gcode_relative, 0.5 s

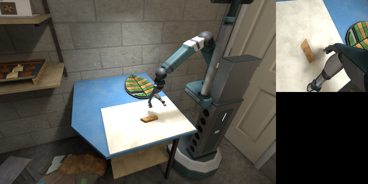R -24 528 98, -55 -19 -81, 72 40 -57, 96, tips 15 -22 117, 21 116 118, 4 116 119. Base. Camera -701 916 711, 79 -28 -54, -32 -95 2

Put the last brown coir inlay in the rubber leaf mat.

G91 G1 X-16.1 Y23.7 Z-14.0 A12.1 B-10.8 C33.9 S96.0
